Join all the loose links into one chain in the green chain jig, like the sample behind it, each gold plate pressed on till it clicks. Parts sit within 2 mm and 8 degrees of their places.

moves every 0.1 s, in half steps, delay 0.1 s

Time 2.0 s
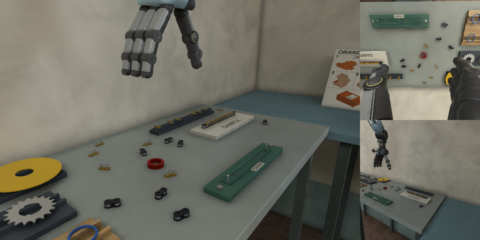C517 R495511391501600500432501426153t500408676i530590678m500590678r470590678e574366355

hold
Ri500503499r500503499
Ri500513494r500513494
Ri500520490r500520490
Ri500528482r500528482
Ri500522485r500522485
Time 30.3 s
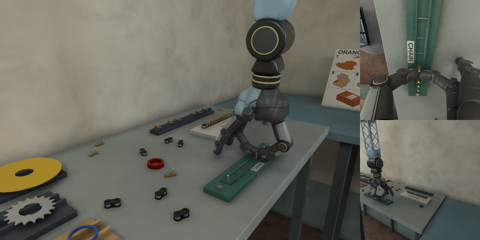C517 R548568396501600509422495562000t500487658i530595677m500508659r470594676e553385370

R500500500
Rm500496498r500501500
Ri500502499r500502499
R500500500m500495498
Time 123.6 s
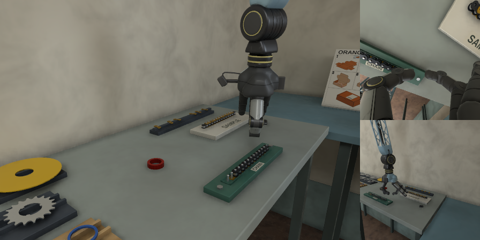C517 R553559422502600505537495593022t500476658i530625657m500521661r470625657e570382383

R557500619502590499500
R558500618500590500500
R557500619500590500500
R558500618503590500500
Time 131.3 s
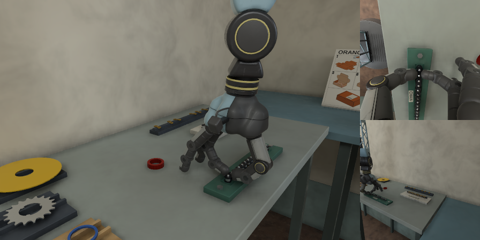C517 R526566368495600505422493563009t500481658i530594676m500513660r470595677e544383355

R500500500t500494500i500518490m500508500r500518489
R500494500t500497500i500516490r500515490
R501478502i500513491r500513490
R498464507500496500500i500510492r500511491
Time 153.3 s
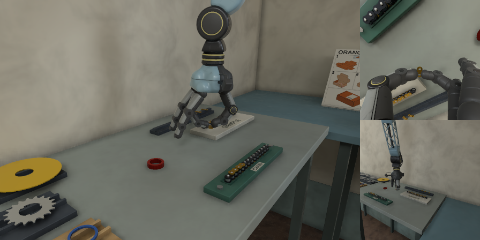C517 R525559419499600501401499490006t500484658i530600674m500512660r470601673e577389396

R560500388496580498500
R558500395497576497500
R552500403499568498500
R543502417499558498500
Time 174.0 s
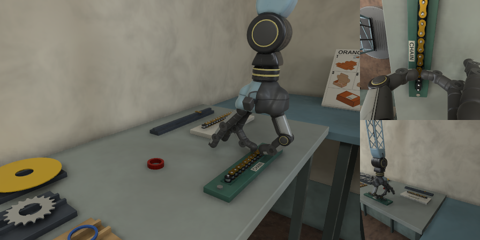C517 R548565396499600498422500563004t500485658i530610668m500512659r470610668e569383383

Rt500496500i500505497m500505500r500505497
Rt500493500i500510493m500508500r500508495
Rt500491500i500512491m500510500r500508495
Ri500510492m500508501r500508494
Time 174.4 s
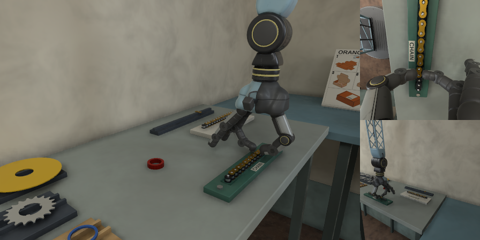C517 R548565396499600498422500563014t500480658i530616664m500517659r470615665e569383383

Rr500508494
R500498500i500504497r500507495
R500494500
R501476502
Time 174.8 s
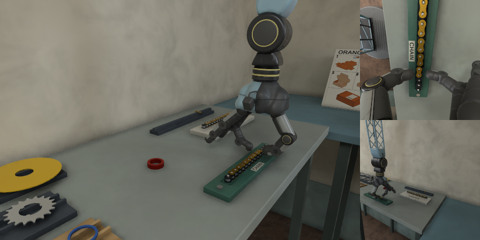C517 R548565396499600498422500563026t500474657i530624657m500523660r470624658e569383383

R498460510500494500500
R485466548500478500500
R473484593500460500500t500503500m500498500e550514552
R463498621500448500500t500506500m500495500e552534576
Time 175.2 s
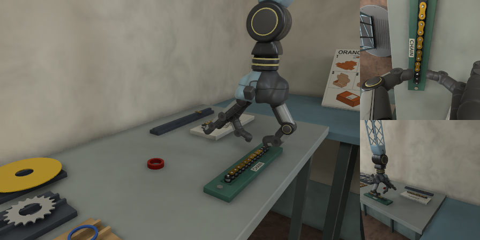C517 R547559402499600499416500555026t500474658i530625657m500524660r470624657e577381385

R462500630500444500500m500495500e549542579
R462500630501444502500m500495500e544550575
R460500631501444502500t500499500m500499499e541554572
R460500631503444500500t500501499i500497502m500496498r500498502e537558570
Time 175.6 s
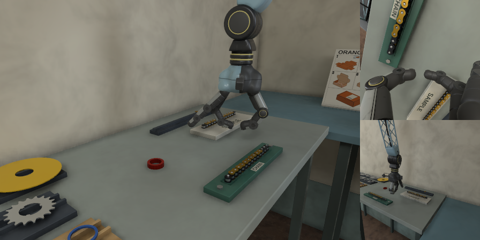C517 R538559428500600498402500518016t500479658i530625657m500518660r470624657e587391401

R460500631503444500500t500501500i500500499m500499500r500500499e533562569
R459500630504444502500t500500499i500500499m500499500
R462502630503444503500t500502499i500496503m500496499r500498502
R462500630501444502500t500500501i500502499m500500501r500503497
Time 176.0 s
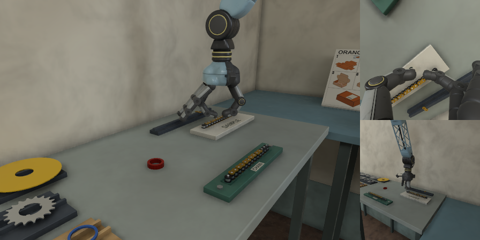C517 R530559455501600499403500477014t500479657i530623657m500517659r470621661e593405415

R461500628503444500500t500502500i500500501m500498499r500503497
R463500621504446502500t500501501i500503498m500502501r500505496
R465502609504450502500r500503497
R473500593503460503500
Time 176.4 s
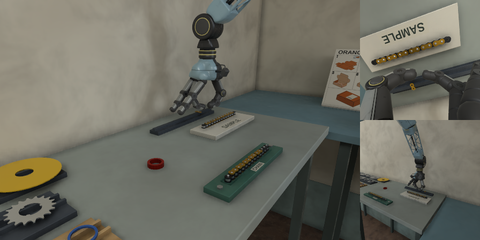C517 R522559481501600499419500441012t500481658i530624657m500516659r470620661e594422426

R477502573503468500500r500505496
R484510544503480500500r500503497
R491516518
R497514503r500505496
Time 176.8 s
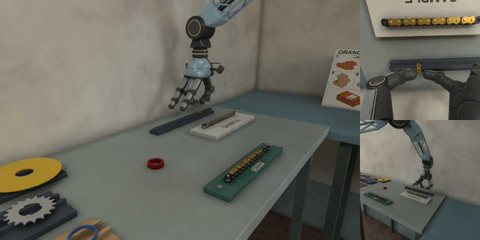C517 R518561494500600499432499426013t500481658i530625657m500517660r470621661e592432430

Rr500505496
hold
Rr500503497
R500502500500498500500
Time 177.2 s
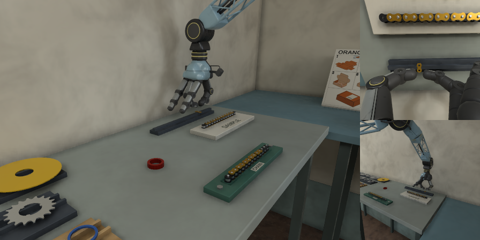C517 R518562494500600500432500426013t500481658i530625657m500517660r470624658e592432430

R500512500500492500500
R500524500500486500500
R500528500
R500524500501496502500t500502500m500499500
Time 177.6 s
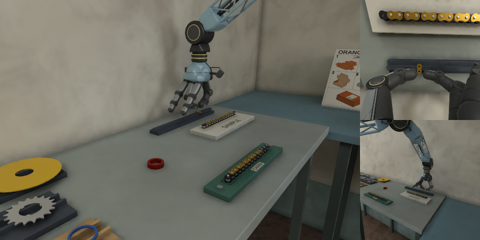C517 R518565494500600500437500422013t500481658i530625657m500517660r470625657e592435431

R500514500t500505500m500495500
hold
R500502500t500504500m500495500
Rt500501500m500499500
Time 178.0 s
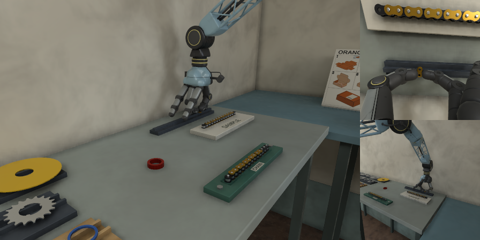C517 R518567495500600500438500422006t500484658i530625657m500513660r470625657e592435431

Rt500500499i500499501m500497498r500498501
Rt500502498i500495504m500495497r500493506
Ri500492507r500493506
Ri500492507r500492506
R500498500i500492506r500492506
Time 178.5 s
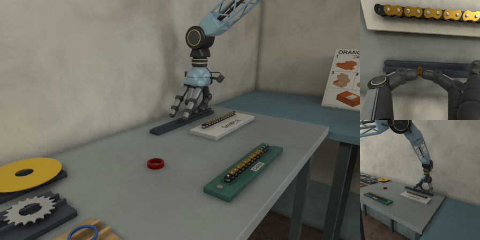C517 R518567494500600500438500422006t500484658i530619662m500513660r470619662e592435431

R500480500i500494505r500492506e507494499
R503458495500502500500i500495504r500492505
R514448470500516500500i500495504r500492505
R526452437499532498500i500497502r500492505
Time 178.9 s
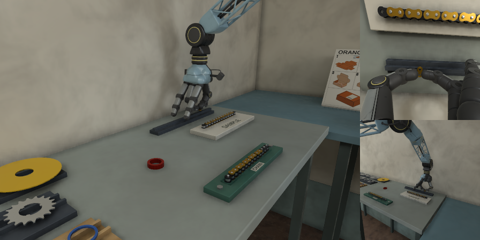C517 R518562494499600501437500423006t500484658i530612667m500513660r470609669e594430429

R540472404499548498500i500499500r500493504
R551488386497558500500
R555498375498564501500i500499501r500496502
R555498375498564501500i500495503e500412443
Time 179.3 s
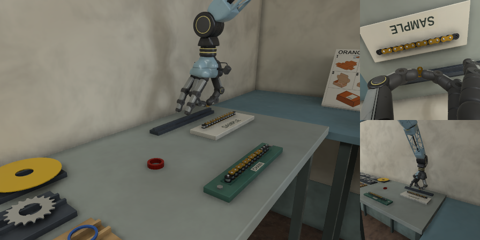C517 R526557477500600500417500445006t500484658i530609669m500513660r470602673e596415422

R553500373497564500500e493420441
R555500375496564498500i500499500e486428439
R553500376496564498500i500499500
R553500376497562500500i500497501
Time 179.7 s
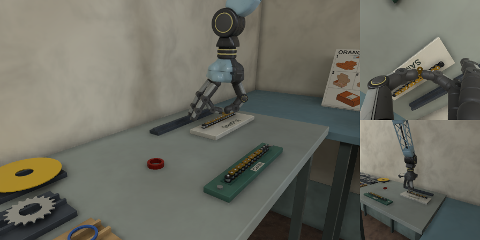C517 R537557451499600501401499488006t500484658i530605672m500513660r470600674e595397409

R555500375499562498500
R554500377499562498500i500495502
R549500384497560500500
R546502395497554500500
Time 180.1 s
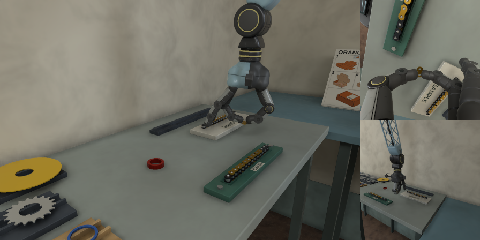C517 R550557422499600501408499538006t500484658i530601673m500513660r470600674e587382391

R536510418497542500500
R524518441499530498500
R511524470499516498500
R504526489
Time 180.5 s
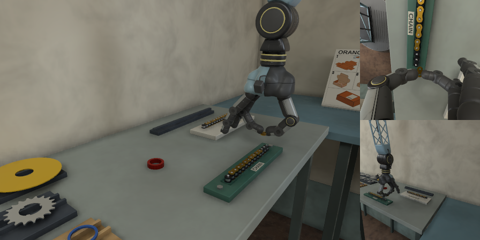C517 R557560407499600501422499563006t500484658i530599674m500513660r470600674e580380385

R500516500
R501506502
hold
hold
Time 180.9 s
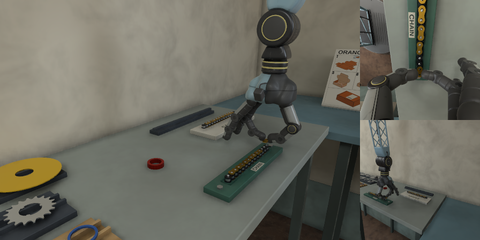C517 R557562406500600500423500563006t500484658i530599674m500513660r470600674e579381387

R492502491500498500500
R485506481500496500500
R481508477
R482508478499496498500
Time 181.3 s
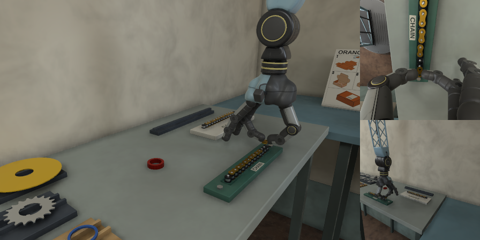C517 R555563404500600500421500562006t500484658i530599674m500513660r470600674e575382386

R490506488
R495504494
R500504500
R501506502
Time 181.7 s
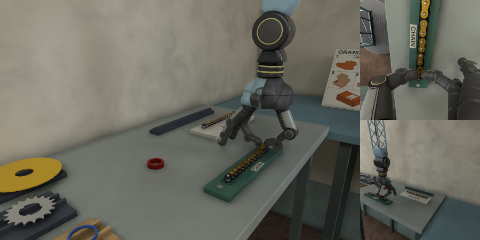C517 R553564402500600500421500561006t500484658i530599674m500513660r470600674e573383385

R501506502
R500506500
hold
hold
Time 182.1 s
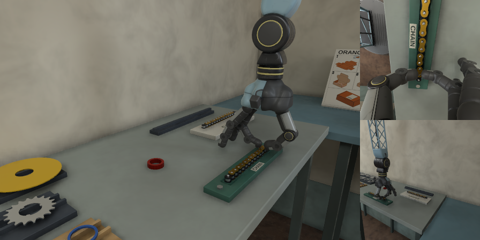C517 R553566402500600500421500561006t500484658i530599674m500513660r470600674e572383386

Rt500502499m500496498
R500500500t500501500m500499500
Rt500499500m500501500
hold
Rt500498500m500502500
R500498500t500496500i500509495m500504500r500509495
Rt500495500i500514492m500506500r500516490
R502496499i500515491r500518488
R500490500500500503500t500497500i500513491r500515489
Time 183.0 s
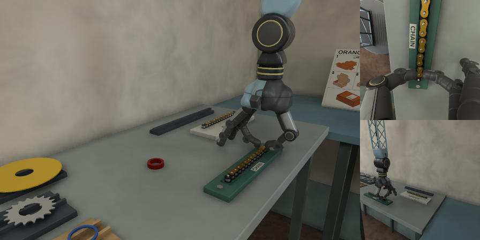C517 R553565402500600500421500561015t500480658i530609668m500518660r470610668e573383386

R500484500497502505500t500503500i500513490m500498500r500512491
R500488500492502506500t500506500i500510492m500495500
R501494502488502510500
R500498500486502511500t500505500m500495500e582512552
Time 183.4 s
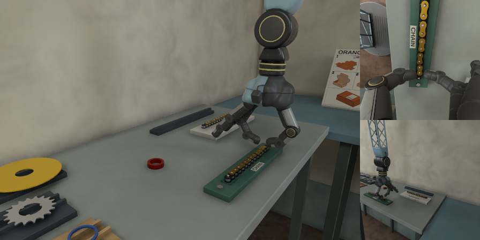C517 R553563402497600496421500561011t500482658i530623658m500516660r470625657e583382390

R501498502486502514500m500495500e586516554
R500500500484502516500t500503500m500495500e586520551
R500504500486502514500t500503500m500495500
R500504500489502512500t500504500m500495500
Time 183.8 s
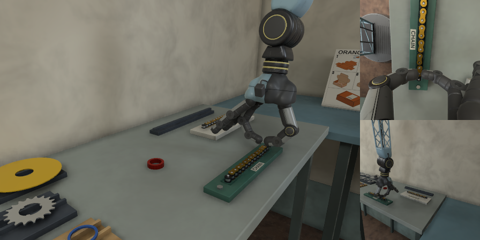C517 R553563401488598487422499563002t500486658i530624657m500511660r470625657e598386399

R500504500492502506500t500504500
R500502500495502504500t500500499m500499500
Rt500502499i500498502m500496498r500498501
R500500500i500495505r500496504
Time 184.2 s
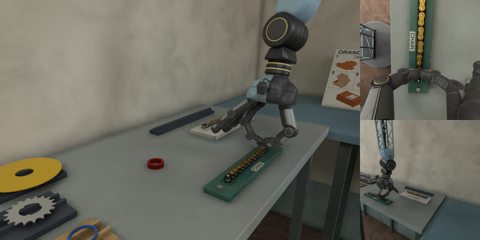C517 R553563401483597482423498563000t500488658i530624657m500508661r470625657e604388403

Rt500502499i500493506r500494505
R499506498i500492506r500492506
R499512498i500496503r500493505
R497522497i500495504r500493505
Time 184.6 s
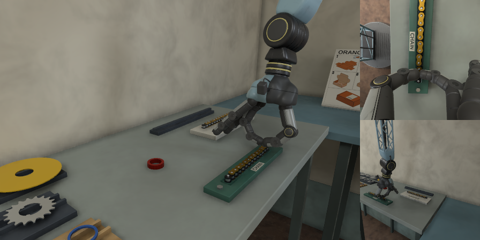C517 R553564401483597482423498563000t500488658i530616664m500508660r470617663e603389404

R497526497i500495504r500495504
R497528497t500503500i500496503m500494498r500497503
R497526497t500505499i500497502m500490496r500495504
R500510500t500506499i500495503m500489496r500494504
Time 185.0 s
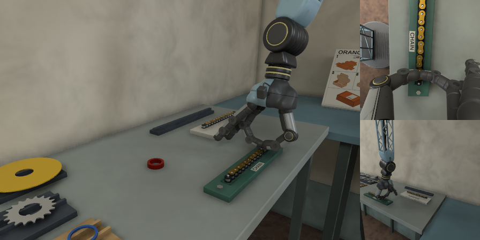C517 R553566401483597483423498563000t500489654i530612667m500507657r470612667e601390405

R501492502i500493504r500495503
R494484492i500492505r500496503
R485484481i500492505r500495503
R477492472i500492504r500496502
